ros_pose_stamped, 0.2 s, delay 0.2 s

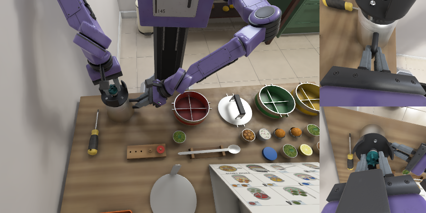R 536 -230 166, 0 1 -100, -46 89 1, 31. L 527 -140 60, 7 -76 -64, -100 -9 0, 14. Base. Camera 896 -50 674, -50 -1 -87, -3 100 1
right_pose: {position: {x: 0.5355, y: -0.2295, z: 0.1661}, orientation: {x: -0.236, y: 0.972, z: 0.004, w: 0.002}}
right_gripper: {position: 0.0312}
left_pose: {position: {x: 0.5271, y: -0.1402, z: 0.0596}, orientation: {x: 0.668, y: -0.612, z: 0.311, w: 0.286}}
left_gripper: {position: 0.0137}
base: {forward: 0.0000, left: 0.0000, turn_left: 0.000}

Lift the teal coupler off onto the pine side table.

right_pose: {position: {x: 0.5348, y: -0.2307, z: 0.1849}, orientation: {x: -0.203, y: 0.979, z: 0.004, w: 0.002}}
right_gripper: {position: 0.0005}
left_pose: {position: {x: 0.5272, y: -0.1400, z: 0.0594}, orientation: {x: 0.669, y: -0.611, z: 0.311, w: 0.287}}
left_gripper: {position: 0.0000}
